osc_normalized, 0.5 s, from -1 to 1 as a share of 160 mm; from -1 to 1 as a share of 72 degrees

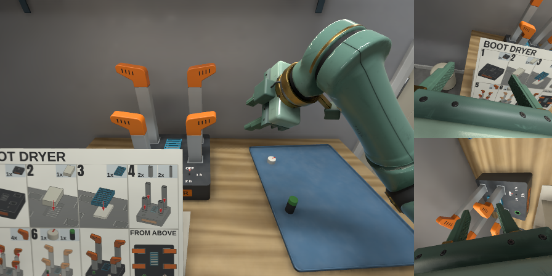R 550 -184 294, 69 21 -69, -73 26 -64, 50. L 428 410 289, 82 -23 -53, -27 -96 0, 106. Base. Head -10 34. Camera 186 -15 494, 81 -15 -56, -18 -98 0

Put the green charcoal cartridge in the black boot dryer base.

[-0.117, -0.260, -0.101, 0.475, 0.256, -0.355, 0.08, 0.000, 0.000, 0.000, 0.000, 0.000, 0.000, -0.93, 0.000, 0.000, 0.000, 0.000, 0.000]
